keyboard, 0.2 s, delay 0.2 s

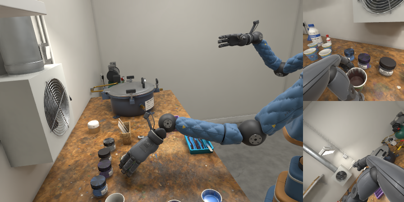R 425 79 1067, -49 2 -87, -87 2 50, 96, tips 17 -13 122, 29 106 124, 6 107 125, -18 107 121. L -117 489 625, -43 85 31, 58 0 82, 66, tips 17 -6 124, 27 -87 125, 6 -89 125, -16 -89 121. Camera 529, -2 35 94, 100 7 0

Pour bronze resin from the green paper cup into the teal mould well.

L> a1
